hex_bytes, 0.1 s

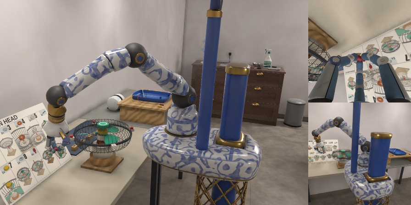R -367 529 1121, -16 94 31, -98 -11 -16, 11, tips 0 -13 146, 12 7 146, -12 7 146. Base. Camera 682, 1 28 96, 100 -4 0

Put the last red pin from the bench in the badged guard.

7AD7687517F96E0637FFF800800800800800800800800800800800800
